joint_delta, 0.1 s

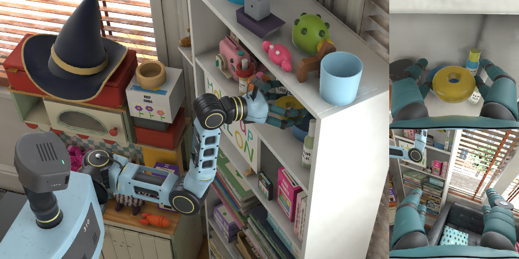R joints -10 39 64 121 128 -90 39, 323 -338 1405, 56 82 -11, 81 -52 26, 112, tips 19 -66 131, 19 66 131, -19 66 131, -19 -66 131. L joints 83 -4 6 90 -40 -94 88, 568 392 1630, 79 57 -22, 58 -81 0, 95, tips 19 55 131, 19 -56 131, -19 -46 131, -19 46 132. Torso joints 886. Camera 735 -711 2695, -25 65 -72, 95 30 -6

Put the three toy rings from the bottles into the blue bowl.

L464516540522512476476501t500500500i500499500m500510500r500489500
